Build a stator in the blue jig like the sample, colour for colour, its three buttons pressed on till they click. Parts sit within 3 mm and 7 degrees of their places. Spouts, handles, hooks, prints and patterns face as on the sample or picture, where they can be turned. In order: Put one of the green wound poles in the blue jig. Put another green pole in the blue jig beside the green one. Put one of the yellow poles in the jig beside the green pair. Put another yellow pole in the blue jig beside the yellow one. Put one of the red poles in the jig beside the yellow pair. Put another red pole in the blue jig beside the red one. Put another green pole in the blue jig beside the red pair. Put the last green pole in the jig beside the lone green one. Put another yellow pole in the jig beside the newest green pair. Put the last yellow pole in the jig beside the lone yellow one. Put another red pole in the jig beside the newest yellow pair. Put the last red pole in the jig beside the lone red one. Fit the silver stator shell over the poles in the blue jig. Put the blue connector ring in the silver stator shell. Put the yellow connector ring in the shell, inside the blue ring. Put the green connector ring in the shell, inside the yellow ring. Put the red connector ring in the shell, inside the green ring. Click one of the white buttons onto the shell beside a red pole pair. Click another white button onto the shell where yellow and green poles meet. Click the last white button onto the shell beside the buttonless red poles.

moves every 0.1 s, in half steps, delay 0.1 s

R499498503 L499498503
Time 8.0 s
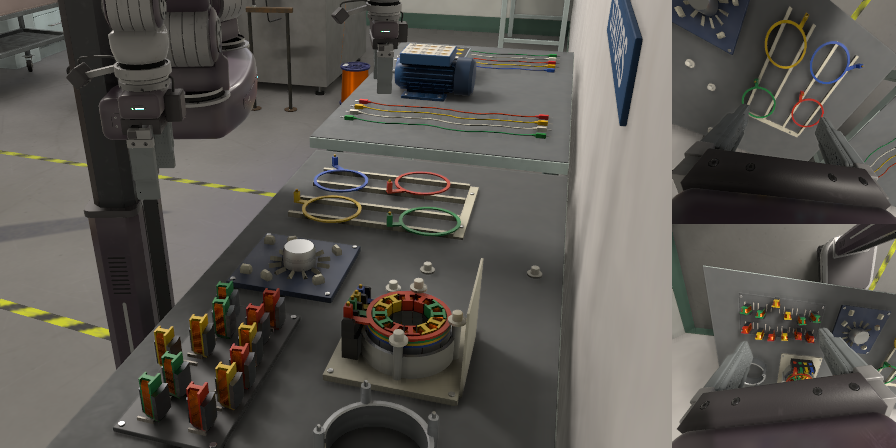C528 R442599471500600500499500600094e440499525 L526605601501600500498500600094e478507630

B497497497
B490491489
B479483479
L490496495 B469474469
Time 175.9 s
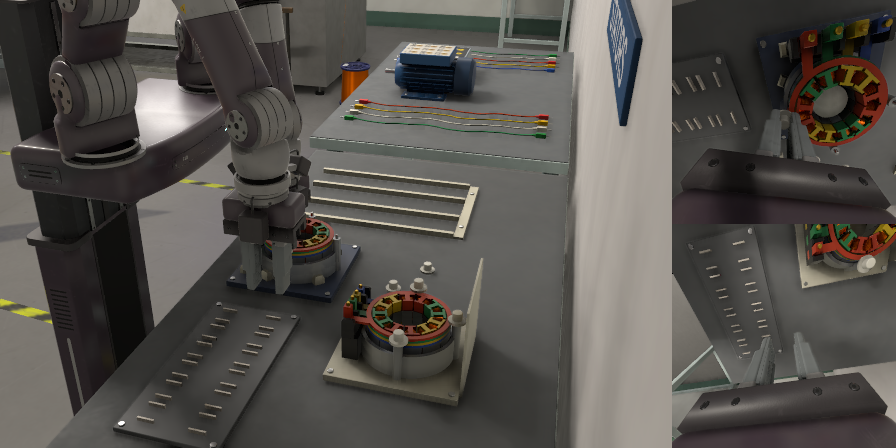C528 R480629450500600500595500470030e447519480 L480655521501600499561500579014e466536550

L498494504
L498492504
hold
hold
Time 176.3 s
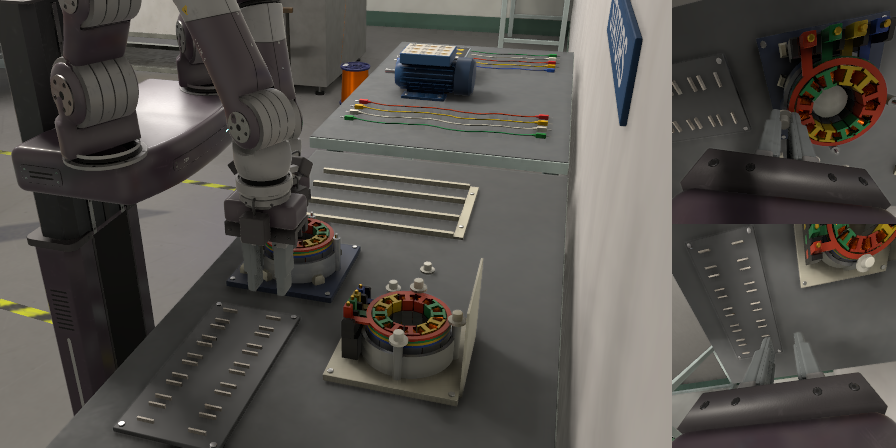C528 R481629450500600500595500470030e447519480 L480655522501600499561500579014e466535550

hold
L498496501500500500511
hold
hold
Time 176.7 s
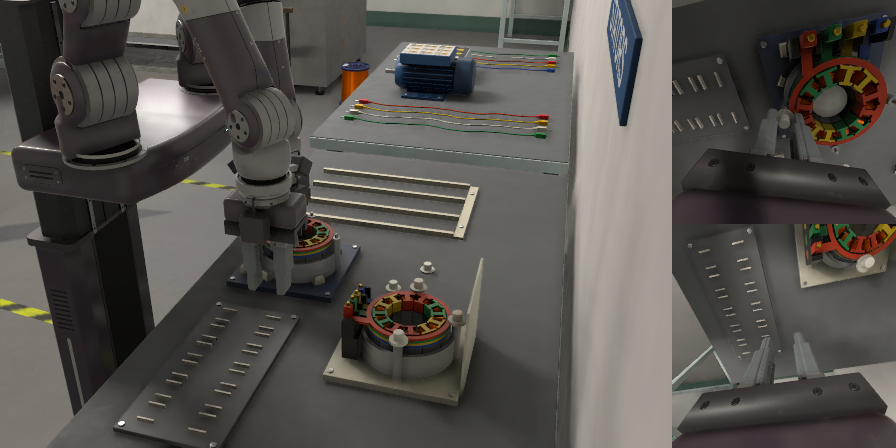C528 R481629450500600500595500470030e447519480 L480655521501600498561501579025e466535550

hold
L499496503
L505478504
L516462506
L556464516
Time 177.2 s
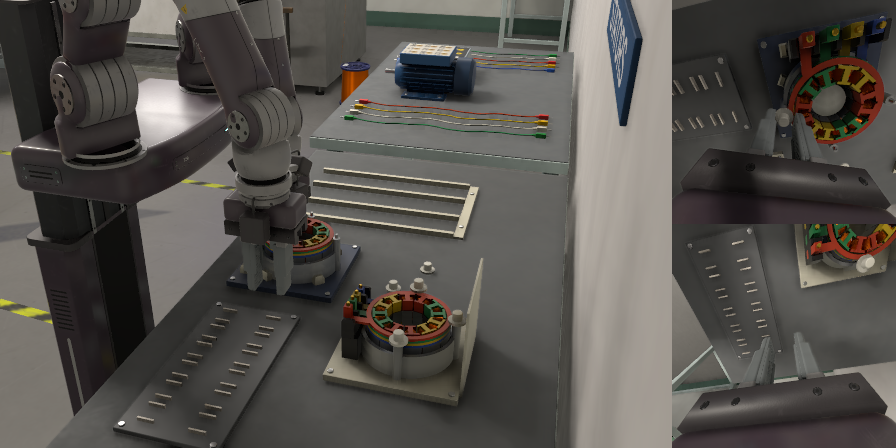C528 R481629450500600500595500470030e447519480 L480653522501600499561501579025e466534551

L597480525
L625496531500498500500
L632510531
L630524533
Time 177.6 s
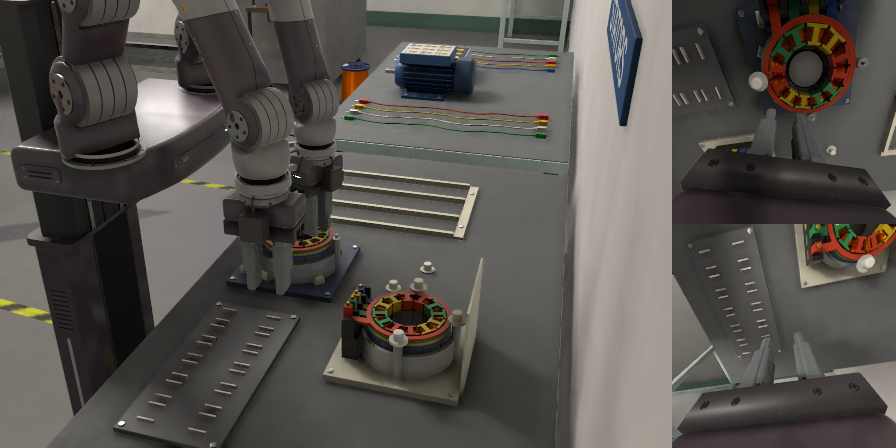C528 R481629450500600500595500470030e447519480 L498648526500600498561501579025e475532557

L626538533502500499500
L622550531
L619558530
L609562529
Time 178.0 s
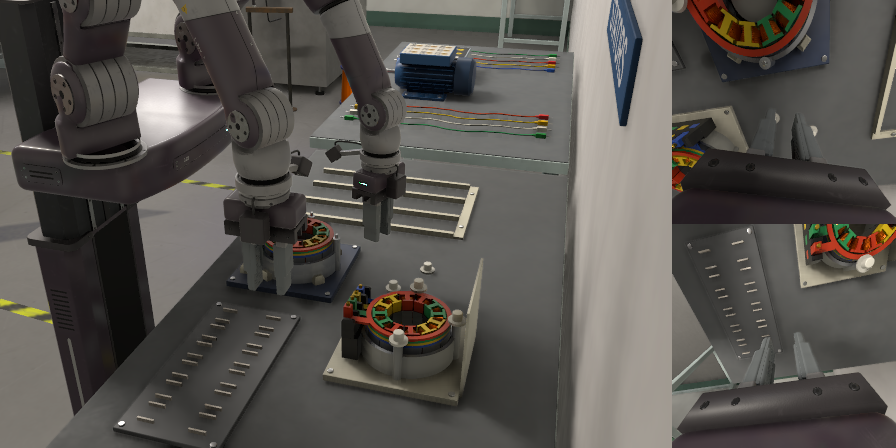C528 R481629450500600500595500470030e447519480 L525655531499600499561501580025e491544560

L596558526501498497500
L564548518
L533536510
L512520504
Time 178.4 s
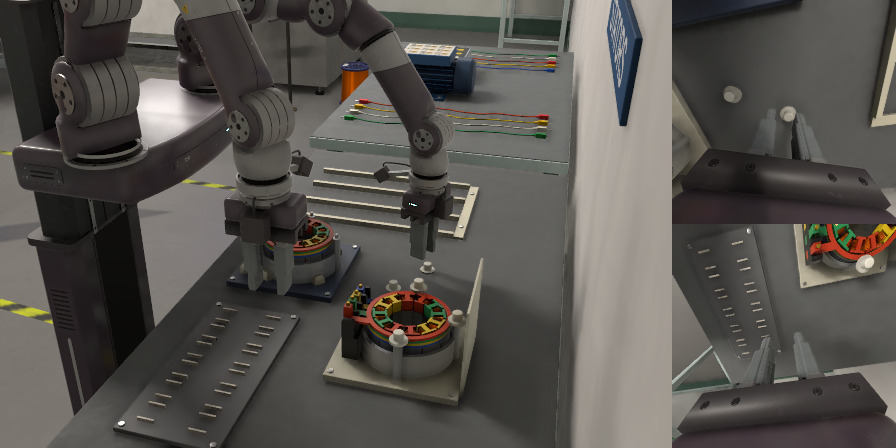C528 R481629450500600500595500470030e447519480 L544667536499600500560501580025e503560563

hold
hold
hold
L499510503
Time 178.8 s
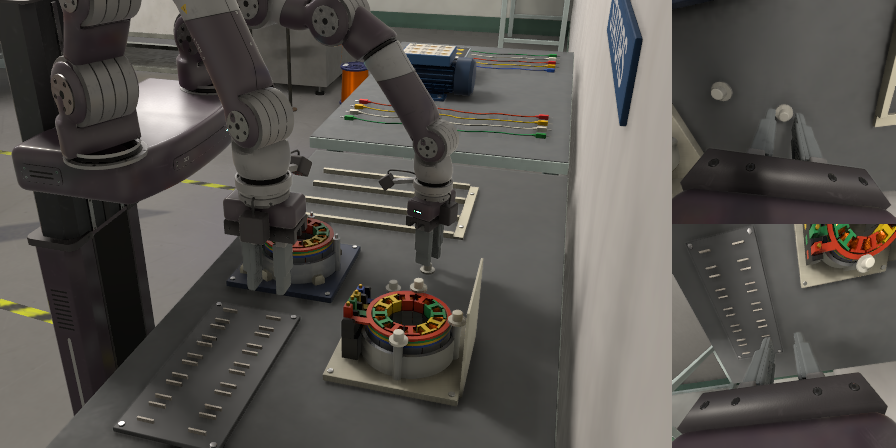C528 R481629450500600500595500470030e447519480 L546669537500600500560500580025e504563563

L499520503
L498524504
L497520502
L498510501
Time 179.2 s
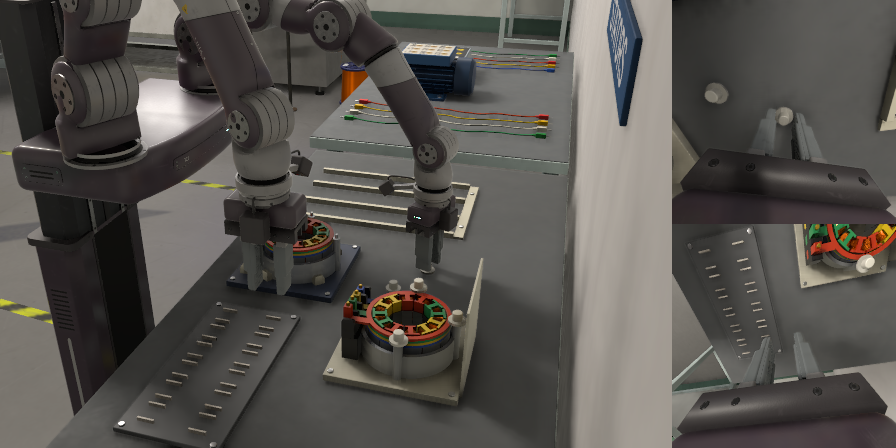C528 R481629450500600500595500470030e447519480 L546673537500600500560500580025e504566563

hold
hold
L498498501499502498475
hold
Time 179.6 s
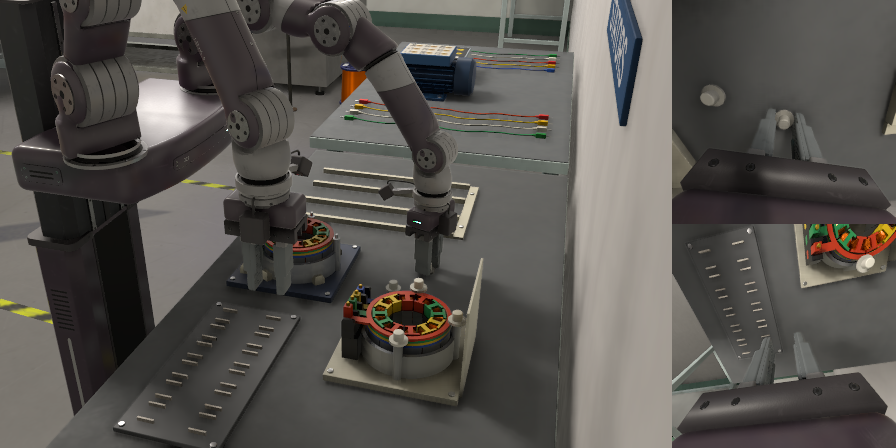C528 R481629450500600500595500470030e447519480 L546674537501600500560500580025e504567563

hold
hold
L498496504
L492484503
L482468502
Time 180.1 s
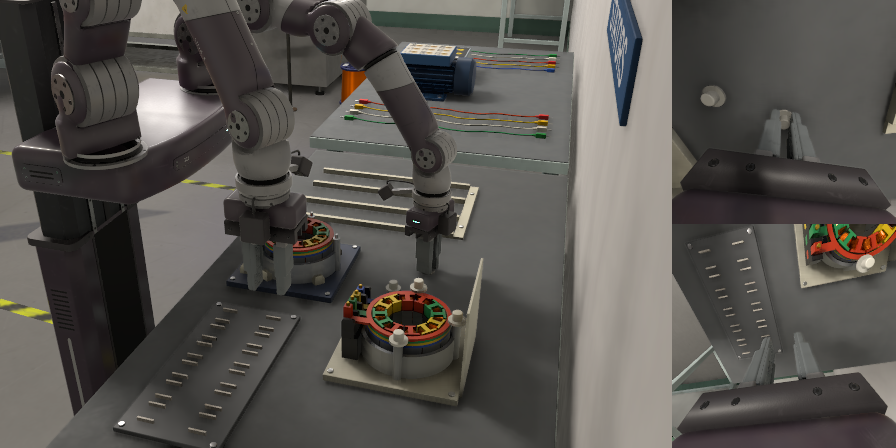C528 R481629450500600500595500470030e447519480 L546674537501600499560500580015e504567563

L454450499
L428436496
L410430496
L402432496
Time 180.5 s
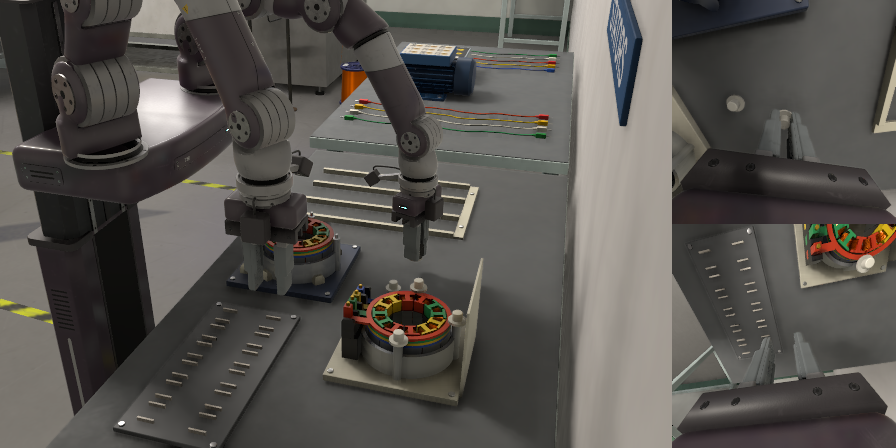C528 R481629450500600500595500470030e447519480 L538665536502600499560500580015e499555562

L397438495500502504500
L397446495
L401462495
L412480497
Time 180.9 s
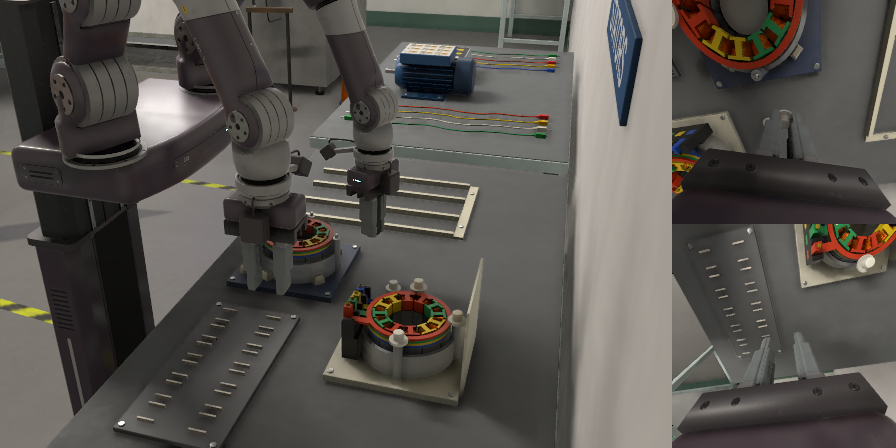C528 R481629450500600500595500470030e447519480 L517653535501600499561500579015e486538562

L440496498
L464506499
L484508501
hold
